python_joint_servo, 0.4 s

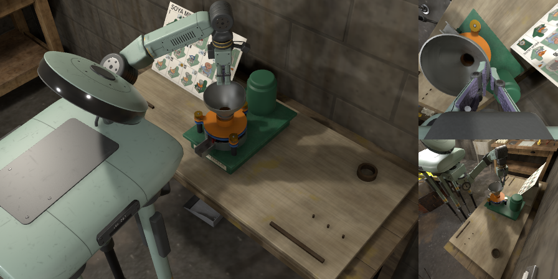R joints -60 114 61 98 64 112 3, 658 41 297, 5 4 -100, 78 62 6, 6. Torso joints 589. Base. Camera -312 -705 1285, 53 45 -72, 61 -79 -5
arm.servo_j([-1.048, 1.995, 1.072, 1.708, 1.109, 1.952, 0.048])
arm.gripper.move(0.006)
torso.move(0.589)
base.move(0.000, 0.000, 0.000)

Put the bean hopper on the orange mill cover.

arm.servo_j([-1.036, 1.976, 1.092, 1.681, 1.094, 1.963, 0.065])
arm.gripper.move(0.000)
